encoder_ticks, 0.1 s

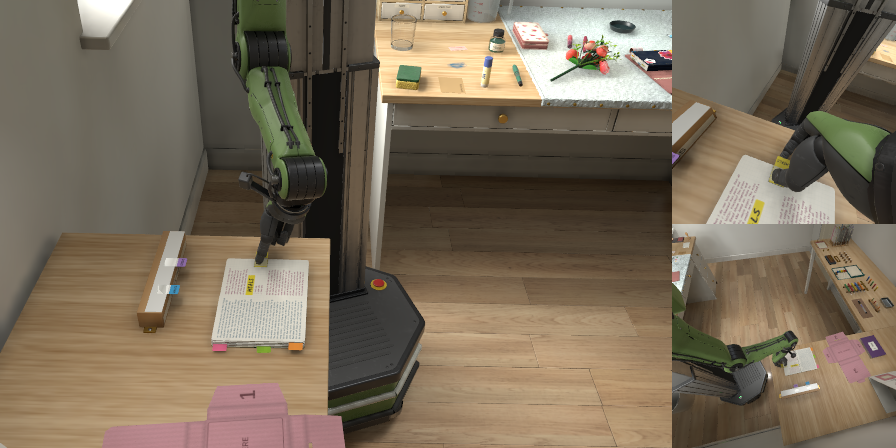R joints 11 6 66 -104 -152, 357 -268 19, 11 -38 -92, -89 37 -26, 6, tips 16 32 124, 15 62 125, 7 44 74, -10 40 66. Torso joints 891. Base. Camera 1324 -504 827, -75 29 -60, 34 94 3
2178,2117,2802,859,319,6,16,32,124,15,62,125,7,44,74,-10,40,66,891,0,0,2048

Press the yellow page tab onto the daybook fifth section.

2185,2117,2781,866,317,5,15,33,124,15,61,125,6,44,73,-10,41,65,891,0,0,2048
